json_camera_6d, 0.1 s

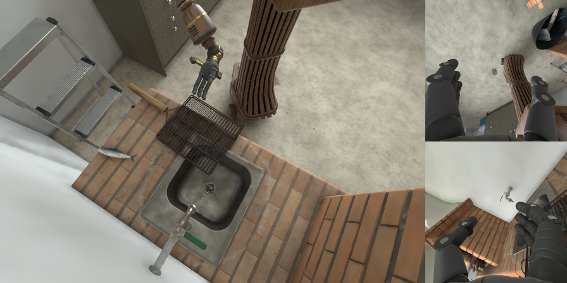R -32 -214 773, -19 83 -52, -50 38 78, 70, tips 0 -45 145, 23 43 147, 0 43 147, -23 43 147. L 857 -452 584, -1 32 95, -97 24 -9, 126, tips 0 76 145, 23 -74 147, 0 -74 147, -23 -74 147. Camera 874, 0 -32 -95
{"right": {"position": [-0.032, -0.214, 0.773], "rotation": [-0.846, -0.408, -0.342, -0.498, 0.379, 0.780], "gripper": 0.070, "thumb": [0.000, -0.045, 0.145], "index": [0.023, 0.043, 0.147], "middle": [0.000, 0.043, 0.147], "ring": [-0.023, 0.043, 0.147]}, "left": {"position": [0.857, -0.452, 0.584], "rotation": [0.253, 0.916, -0.312, -0.967, 0.238, -0.087], "gripper": 0.126, "thumb": [0.000, 0.076, 0.145], "index": [0.023, -0.074, 0.147], "middle": [0.000, -0.074, 0.147], "ring": [-0.023, -0.074, 0.147]}}

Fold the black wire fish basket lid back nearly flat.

{"right": {"position": [-0.042, -0.222, 0.812], "rotation": [-0.892, -0.419, -0.170, -0.283, 0.224, 0.933], "gripper": 0.071, "thumb": [0.000, -0.045, 0.145], "index": [0.023, 0.044, 0.147], "middle": [0.000, 0.044, 0.147], "ring": [-0.023, 0.044, 0.147]}, "left": {"position": [0.857, -0.452, 0.584], "rotation": [0.253, 0.916, -0.312, -0.967, 0.237, -0.088], "gripper": 0.126, "thumb": [0.000, 0.076, 0.145], "index": [0.023, -0.074, 0.147], "middle": [0.000, -0.074, 0.147], "ring": [-0.023, -0.074, 0.147]}}
